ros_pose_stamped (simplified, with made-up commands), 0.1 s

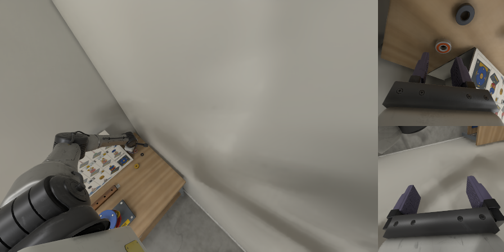R 189 -193 792, 0 0 -100, 0 100 0, 94. L 227 633 49, -13 21 -97, -86 -51 0, 46. Base. Camera 213 47 960, 41 37 -83, 67 -74 0
right_pose: {position: {x: 0.1889, y: -0.1928, z: 0.7919}, orientation: {x: 0.000, y: 1.000, z: 0.000, w: 0.000}}
right_gripper: {position: 0.0940}
left_pose: {position: {x: 0.2269, y: 0.6331, z: 0.0485}, orientation: {x: -0.862, y: 0.492, z: 0.107, w: 0.060}}
left_gripper: {position: 0.0458}
base: {forward: 0.0000, left: 0.0000, turn_left: 0.000}

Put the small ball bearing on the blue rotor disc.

right_pose: {position: {x: 0.1887, y: -0.1929, z: 0.7919}, orientation: {x: 0.000, y: 1.000, z: 0.000, w: 0.000}}
left_pose: {position: {x: 0.2268, y: 0.6317, z: 0.0265}, orientation: {x: -0.862, y: 0.492, z: 0.106, w: 0.059}}
base: {forward: -0.0001, left: 0.0000, turn_left: 0.000}
